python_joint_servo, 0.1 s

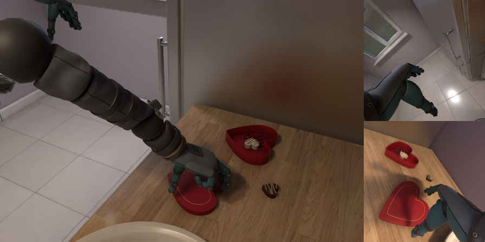R joints 42 127 -91 113 42 -23 90, 197 -572 958, 0 0 -100, 57 -82 0, 96, tips 15 -12 123, 24 106 124, 7 107 125, -10 40 66, -22 39 60. L joints 105 20 -77 109 72 -101 85, 426 -6 1162, 0 0 -100, -100 0 0, 96, tips 15 12 123, 21 -106 124, 4 -106 125, -13 -107 122, -28 -104 102. Torso joints 789. Camera -289 -777 1492, 74 38 -56, 45 -89 0
right.servo_j([0.730, 2.213, -1.584, 1.979, 0.725, -0.403, 1.576])
right.gripper.move(0.096)
right.move_thumb(0.015, -0.012, 0.123)
right.move_index(0.024, 0.106, 0.124)
right.move_middle(0.007, 0.107, 0.125)
right.move_ring(-0.010, 0.040, 0.066)
right.move_little(-0.022, 0.039, 0.060)
left.servo_j([1.829, 0.356, -1.352, 1.903, 1.249, -1.756, 1.477])
left.gripper.move(0.096)
left.move_thumb(0.015, 0.012, 0.123)
left.move_index(0.021, -0.106, 0.124)
left.move_middle(0.004, -0.106, 0.125)
left.move_ring(-0.013, -0.107, 0.122)
left.move_little(-0.028, -0.104, 0.102)
torso.move(0.789)

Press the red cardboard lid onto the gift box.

right.servo_j([0.754, 2.222, -1.617, 1.987, 0.703, -0.404, 1.595])
right.move_thumb(0.015, -0.013, 0.123)
right.move_little(-0.021, 0.040, 0.060)
left.servo_j([1.829, 0.355, -1.353, 1.902, 1.248, -1.755, 1.476])
